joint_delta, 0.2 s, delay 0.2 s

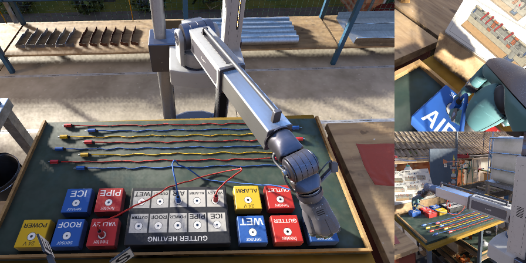R joints -16 95 281 13 -57 6, 868 307 75, -6 27 -96, 97 22 0, 0, tips 14 36 122, 17 58 121, 7 33 70, -8 29 64, -18 31 57. Torso joints 576. Base. Camera 1139 -64 849, -64 4 -77, 6 100 0

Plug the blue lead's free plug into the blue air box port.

R476489481373549690500t507541475i507462479m500500500r500500498l501500500 T499 B500500500
